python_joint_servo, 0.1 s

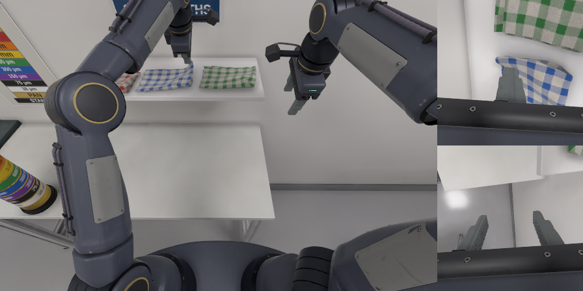R joints -58 13 -48 84 -13 76 -79, 468 -193 411, 26 0 -96, 96 1 26, 66. L joints -18 46 13 37 -36 85 -69, 656 101 421, 38 0 -92, -92 0 -38, 0. Torso joints 541. Base. Head 0 52. Camera 49 -1 748, 61 0 -79, 0 -100 0
right.servo_j([-1.018, 0.223, -0.832, 1.475, -0.229, 1.318, -1.375])
right.gripper.move(0.066)
left.servo_j([-0.316, 0.796, 0.225, 0.642, -0.635, 1.492, -1.204])
left.gripper.move(0.000)
torso.move(0.541)
base.move(0.000, 0.000, 0.000)
head.move(0.001, 0.909)

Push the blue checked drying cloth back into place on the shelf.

right.servo_j([-1.018, 0.221, -0.832, 1.475, -0.230, 1.319, -1.376])
left.servo_j([-0.314, 0.818, 0.224, 0.620, -0.635, 1.490, -1.209])
